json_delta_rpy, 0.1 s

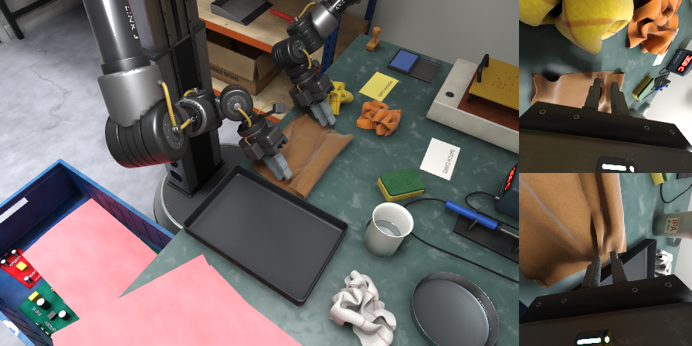R 379 -154 38, 64 0 -77, 77 0 64, 18. L 381 71 39, 64 -1 -76, 76 -1 64, 18. Base. Camera 637 -634 741, -35 51 -79, 83 56 0

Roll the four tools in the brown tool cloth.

{"right": {"position": {"x": -5.7, "y": 0.7, "z": 3.1}, "rotation": {"roll": -0.1, "pitch": 2.9, "yaw": -0.4}, "grip": 0.19}, "left": {"position": {"x": -5.3, "y": -0.8, "z": 3.8}, "rotation": {"roll": 0.1, "pitch": 3.3, "yaw": 0.0}, "grip": 0.19}}
